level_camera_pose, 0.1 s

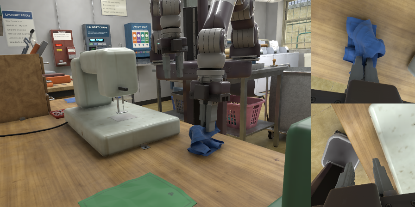R 59 67 777, 1 100 -4, -93 0 -36, 36. L 130 195 572, -7 100 -6, -69 0 73, 7. Camera 1029, -1 21 98, 100 6 0
R515517444501600496407500464036 L533549393493600494431500573007

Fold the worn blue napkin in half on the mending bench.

L534550392493600493431500573005
